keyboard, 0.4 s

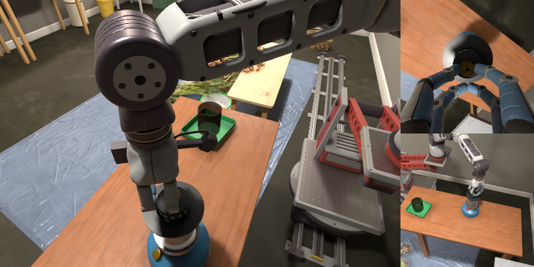R -64 361 222, 0 100 1, 17 1 -99, 20, tips 19 -17 147, 18 19 146, -18 6 142, -18 -6 142. Camera 1337, 1 69 72, 100 -1 0

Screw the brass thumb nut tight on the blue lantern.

> d6 w15 e51 j1 x15
